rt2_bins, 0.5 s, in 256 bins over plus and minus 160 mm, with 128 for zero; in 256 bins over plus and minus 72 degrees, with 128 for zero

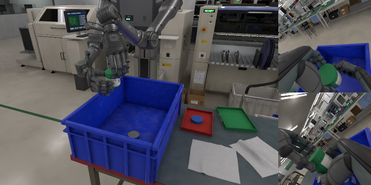R 818 159 1078, -13 99 -6, 99 13 -5, 54, tips 19 25 148, 24 97 149, 4 97 149, -15 92 145, -33 104 131. L 825 163 1126, -5 -3 -100, -74 -66 6, 76, tips 18 -9 148, 25 -102 149, 5 -102 149, -15 -103 145, -33 -105 130. Camera 1494 543 1402, -83 -32 -45, -36 93 0

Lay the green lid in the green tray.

0 128 128 128 128 128 128 167 128 128 128 128 128 128 128 128 128 128 128 128 128 128 128 126 128 128 126 124 42 87 128 128 128 128 128 128 128 128 128 128 128 128 128 128 128
